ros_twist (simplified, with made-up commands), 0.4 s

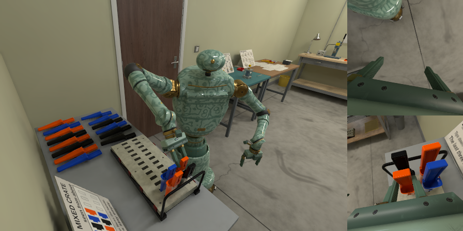R 601 -244 959, 52 31 -79, 51 -86 0, 35. L 338 327 627, 0 0 -100, 0 100 0, 110. Base. Camera 1149 -400 1515, -85 16 -49, 16 99 6

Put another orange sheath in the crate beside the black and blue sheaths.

right_twist: {linear: {x: 0.001, y: 0.000, z: 0.001}, angular: {x: -0.01, y: 0.00, z: -0.01}}
right_gripper: {position: 0.055}
left_twist: {linear: {x: 0.000, y: 0.000, z: 0.000}, angular: {x: 0.00, y: 0.00, z: 0.00}}
left_gripper: {position: 0.110}
cmd_vel: {linear: {x: 0.000, y: 0.000}, angular: {z: 0.000}}
